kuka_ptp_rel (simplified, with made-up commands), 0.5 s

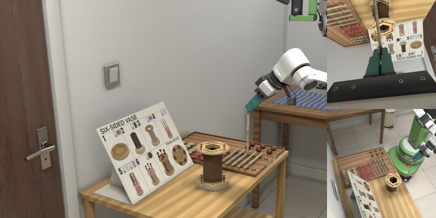R joints -117 57 48 67 -81 -93 67, 486 578 332, 67 -4 -74, 6 100 0, 8. Torso joints 547. Base. Camera -40 2018 774, 50 -82 -28, -86 -51 -3

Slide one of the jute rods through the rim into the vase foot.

PTP_REL {A1 8.54, A2 2.93, A3 -0.54, A4 -1.67, A5 0.81, A6 3.66, A7 -6.40}
GRIP(6.0)
